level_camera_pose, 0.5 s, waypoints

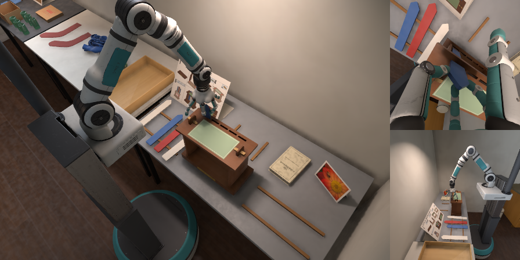R -43 1024 901, 0 100 -1, 50 -1 -87, 35, tips 0 -29 146, 99 -32 140, 17 25 147, -10 14 142, -89 -29 145. Base. Camera 1365, -7 79 60, 100 9 0
R489756475500600499550499413035t500500500i500500500m500500500r500500500l500500500 B500500500

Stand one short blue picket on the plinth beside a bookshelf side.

R489762475500600499550499413020t500511495i501500499m494485493r499501500
